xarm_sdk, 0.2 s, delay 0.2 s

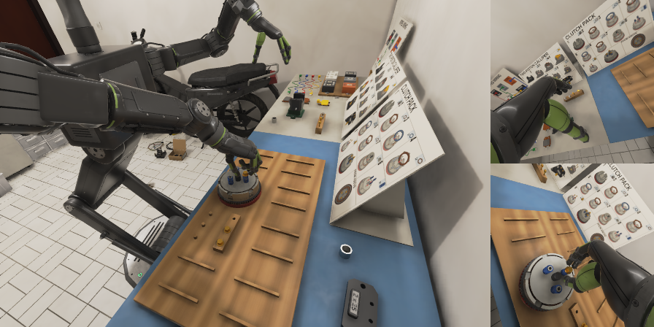R 476 -91 106, 1 0 -100, 88 47 1, 22, tips 15 28 125, 23 65 125, 6 66 126, -10 40 66, -22 39 59. L 495 292 317, 0 0 -100, -100 0 0, 96, tips 15 12 123, 21 -106 124, 4 -106 125, -13 -107 122, -28 -104 102. Base. Camera 624 -566 505, -23 77 -60, 97 24 -7
right.set_servo_cartesian([475.7, -91.0, 105.8, 179.4, 0.4, 118.1])
right.set_gripper_position(197)
right.move_thumb(14.6, 28.3, 124.7)
right.move_index(23.5, 65.3, 125.5)
right.move_middle(6.4, 65.7, 125.7)
right.move_ring(-10.1, 39.9, 65.7)
right.move_little(-21.6, 38.9, 59.4)
left.set_servo_cartesian([495.2, 292.2, 317.0, 179.9, 0.0, -90.0])
left.set_gripper_position(850)
left.move_thumb(15.1, 12.0, 123.1)
left.move_index(21.1, -105.6, 124.2)
left.move_middle(4.0, -106.2, 125.3)
left.move_ring(-12.5, -106.9, 121.5)
left.move_little(-28.1, -104.4, 102.2)
base.move(0.0, 0.0, 0.0)

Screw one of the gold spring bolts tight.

right.set_servo_cartesian([476.4, -90.9, 105.6, 179.4, 0.2, 117.7])
right.set_gripper_position(77)
right.move_thumb(14.6, 35.5, 124.7)
right.move_index(23.5, 58.2, 125.6)
right.move_middle(6.5, 58.3, 125.9)
right.move_ring(-10.2, 39.8, 65.7)
right.move_little(-21.2, 39.4, 59.1)
left.set_servo_cartesian([495.2, 292.4, 317.0, 179.9, 0.0, -90.0])
